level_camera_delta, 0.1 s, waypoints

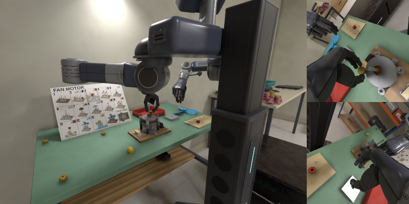R 178 236 923, 0 100 0, -55 0 -84, 40, tips 15 19 124, 24 74 125, 6 74 125, -10 41 66, -21 39 59. L -20 266 817, -13 99 2, -94 -11 -31, 22, tips 15 -27 124, 23 -64 125, 6 -65 125, -10 -43 56, -22 -41 51. Base. Camera 388, 0 26 97, 100 2 0

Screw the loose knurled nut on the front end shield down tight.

R500500500500498500499t500501500i500500500m500500500r500500498l501500500 L501501500500441499501t500500500i500500500m500498500r500502502l500501502 B500500500
